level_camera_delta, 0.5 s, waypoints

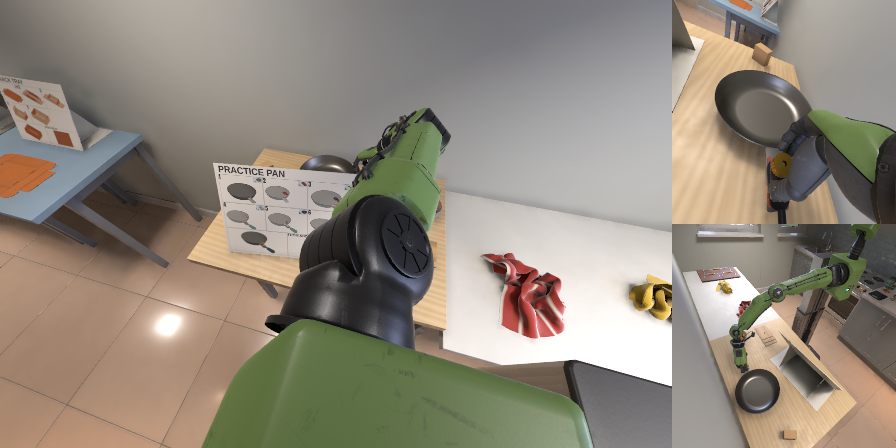R 114 630 666, -1 99 -12, -77 7 64, 44, tips 15 17 124, 24 77 125, 6 76 125, -10 40 65. Base. Head -74 56. Camera 699, 0 83 56, 100 0 0

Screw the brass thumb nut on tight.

R498497500513465492499t499499500i499499500m500500500r500500500 B500500500
